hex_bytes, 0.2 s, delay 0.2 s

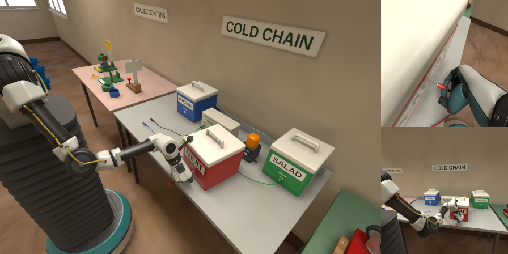R 7 731 591, 6 89 45, 56 34 -75, 0, tips 18 35 106, 19 56 108, 6 45 63, -10 43 56, -22 41 51. Base. Camera 771, 2 60 80, 100 -4 0

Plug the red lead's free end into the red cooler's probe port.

81D8068027F980C827FFF800800800800800800800800800800800800800800800800800800
